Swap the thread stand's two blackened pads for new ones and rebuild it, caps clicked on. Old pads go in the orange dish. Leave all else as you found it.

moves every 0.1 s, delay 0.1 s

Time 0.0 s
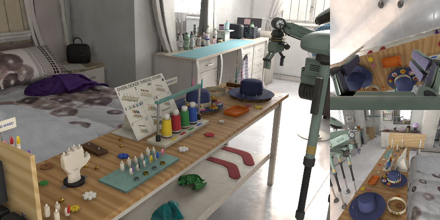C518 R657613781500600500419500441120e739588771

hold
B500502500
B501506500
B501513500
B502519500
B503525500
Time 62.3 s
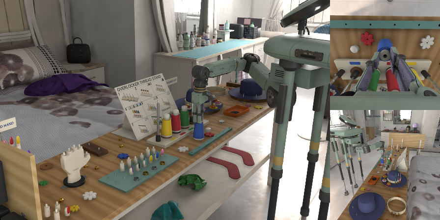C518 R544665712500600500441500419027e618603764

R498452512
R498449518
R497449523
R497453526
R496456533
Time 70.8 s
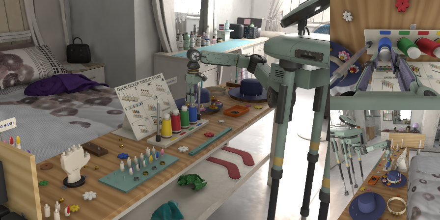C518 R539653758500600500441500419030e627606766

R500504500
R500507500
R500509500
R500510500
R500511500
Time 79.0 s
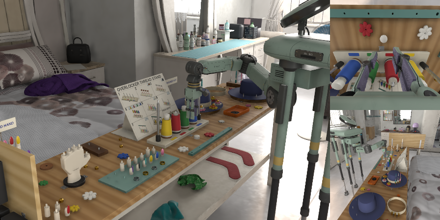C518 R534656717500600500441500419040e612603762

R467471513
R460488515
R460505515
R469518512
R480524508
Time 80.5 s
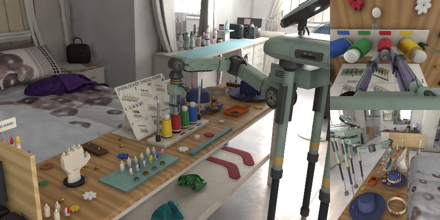C518 R514657724500600500441500419027e598606757

R500446500
R500445500
R501450499
R510466496
R520481493
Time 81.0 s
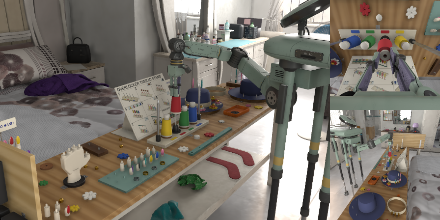C518 R514632724500600499441499419027e597594753

R535497495
R546506498
R549515508500500499500
R546519518
R543524525
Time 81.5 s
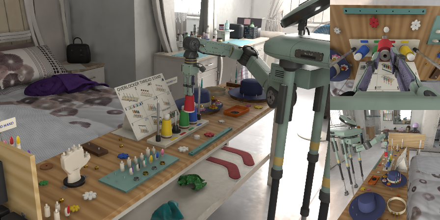C518 R536634725500600501441500419027e617594761

R540527528
R538530526
R536534522e544521509
R533539517e540521506
R528542513
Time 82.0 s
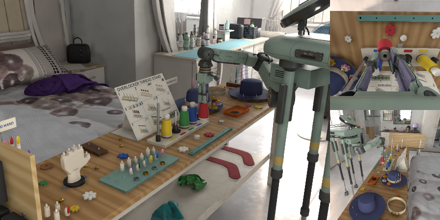C518 R554648737500600500441500419027e636603766

R518539508
R510535504
R504524501
R501514500
R500505500
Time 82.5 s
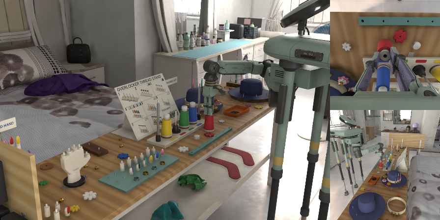C518 R561666740500600500441500419027e646614768

R500502500
hold
hold
R500500500500500500510
hold
hold
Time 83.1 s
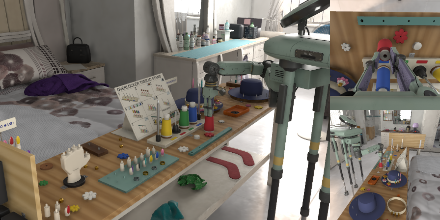C518 R561667740500600500441500419028e646614768

hold
R500499500
R500496500
R500491500
R497482499
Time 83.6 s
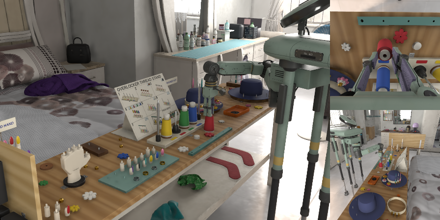C518 R561666740500600500441500419037e646613768

R491475497
R480478492
R470488486500500500506
R462498479
R459505474
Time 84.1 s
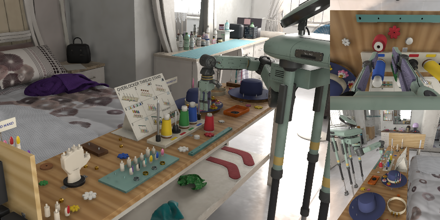C518 R552657736501600500441500419039e633608767

R458508471
R458509472
R455509477
R453510485
R455514497
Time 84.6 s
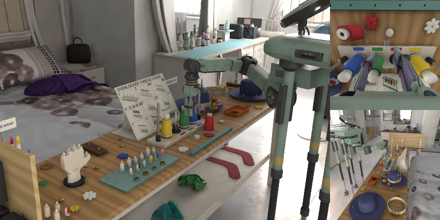C518 R532660723501600500441501419043e612607763

R460520505
R470528508
R483531506
R493529504
R499523501
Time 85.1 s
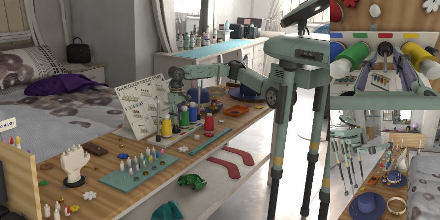C518 R514673724501600500441501419043e597615759

R500518501
R500514500500500501485
R500508500
R501504500500500500500
hold
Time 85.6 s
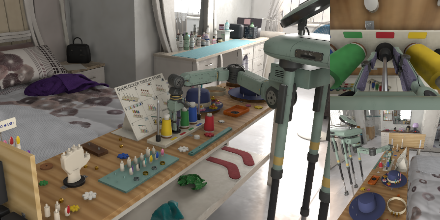C518 R514680724500600500441500419036e597618759

hold
hold
R500487500
R500471500
R500453500
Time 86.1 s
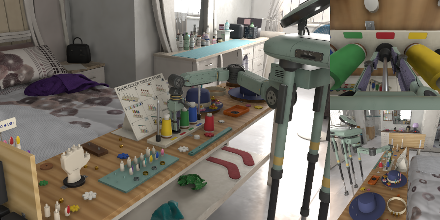C518 R514679724500600500441500419032e597617759

R500444500
R500442500
R501448499
R509462492
R518481484
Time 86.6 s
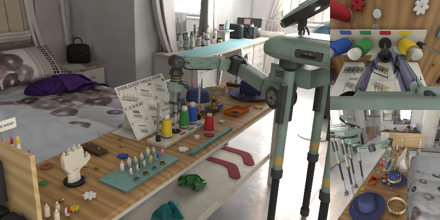C518 R514652724500600500441500420032e597604757

R528503473
R531519465
R526538462
R519552464
R515562468
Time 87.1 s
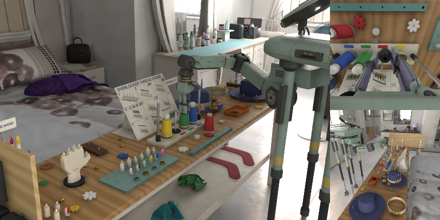C518 R527658708500600501441501420032e601606759

R513561475
R510554483
R506542491
R502527497
R501515499
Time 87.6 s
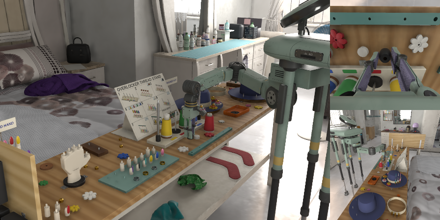C518 R532685699501600500441501420032e598616760

R500506500
hold
hold
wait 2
R500500500500500500510
hold
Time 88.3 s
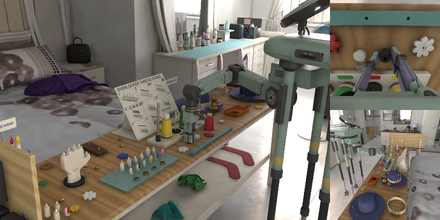C518 R532687699500600500441500420032e598617760

hold
hold
hold
R500496500
R500490500
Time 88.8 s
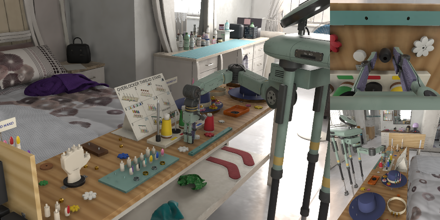C518 R532687699500600500441500420042e598617760

R499477502501500502500
R496465505502500504500
R493457511504500507500
R489455518505500509524
R488460524506500510500
